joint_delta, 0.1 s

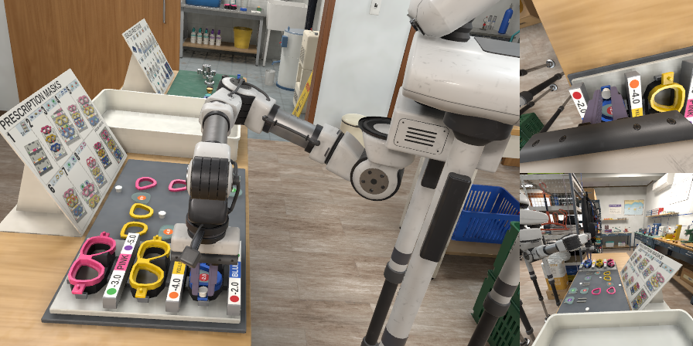R joints 3 105 -86 115 -75 87 0, 484 363 74, 0 0 -100, 93 37 0, 17. Torso joints 592. Base. Camera 252 901 619, 25 -85 -46, -94 -33 11

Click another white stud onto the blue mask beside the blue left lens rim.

R500501502499501501499492 B500500500
